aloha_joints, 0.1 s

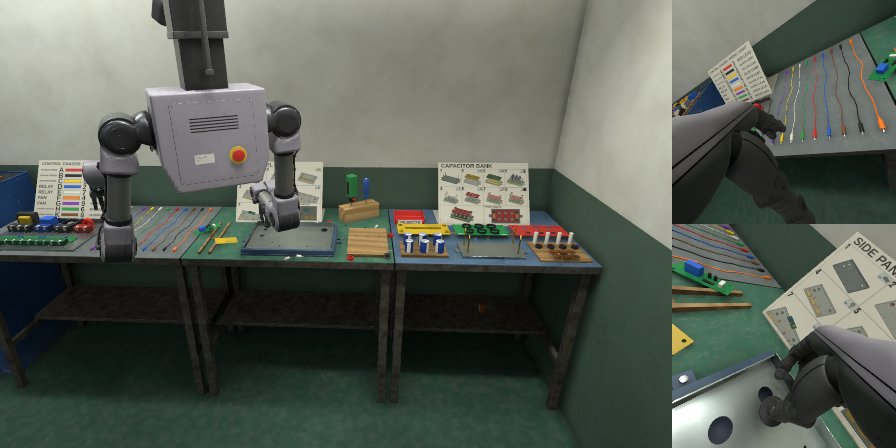R joints 3 1 92 1 -56 1, 514 -279 843, 5 1 -100, 100 -2 5, 18, tips 14 20 125, 22 64 126, 5 43 74, -11 40 66, -27 38 60. L joints 2 12 125 9 -90 7, 459 309 1008, 0 0 -100, -100 0 0, 96, tips 15 12 123, 26 -105 124, 5 -106 125, -16 -106 122, -40 -102 103. Torso joints 552. Base. Camera -1214 203 1599, 82 -40 -40, -44 -90 -1
[0.043, 0.203, 2.175, 0.165, -1.564, 0.115, 1.00, 0.015, 0.012, 0.123, 0.026, -0.105, 0.124, 0.005, -0.106, 0.125, -0.016, -0.106, 0.122, -0.040, -0.102, 0.103, 0.055, 0.023, 1.613, 0.019, -0.971, 0.024, 0.19, 0.014, 0.020, 0.125, 0.022, 0.064, 0.126, 0.005, 0.043, 0.074, -0.011, 0.040, 0.066, -0.027, 0.038, 0.060, 0.552, 0.000, 0.000, 0.000]

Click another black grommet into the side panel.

[0.043, 0.203, 2.175, 0.165, -1.563, 0.115, 1.00, 0.015, 0.012, 0.123, 0.026, -0.105, 0.124, 0.005, -0.106, 0.125, -0.016, -0.106, 0.122, -0.040, -0.102, 0.103, 0.058, 0.025, 1.625, 0.021, -0.988, 0.023, 0.17, 0.015, 0.021, 0.125, 0.022, 0.062, 0.126, 0.005, 0.043, 0.074, -0.011, 0.040, 0.067, -0.027, 0.038, 0.060, 0.552, 0.000, 0.000, 0.000]
